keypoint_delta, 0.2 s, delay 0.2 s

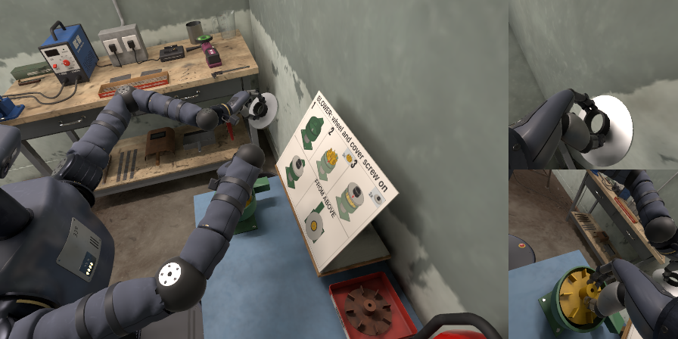R -146 653 570, 0 100 0, -65 0 76, 19, tips 15 29 124, 24 64 126, 6 61 125, -10 43 56, -22 42 51. L -53 585 907, 59 71 38, -37 66 -65, 46, tips 15 -16 124, 23 -77 125, 6 -77 125, -10 -43 56, -22 -42 51. Base. Camera 779, -8 70 71, 99 12 0

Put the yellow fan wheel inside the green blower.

R502502501490500512509500490t501516496i498490497m500493497r500500500l501500501 L500500500505489509494509490t502477496i499511499m500511498r500500500l500500500 B500500500
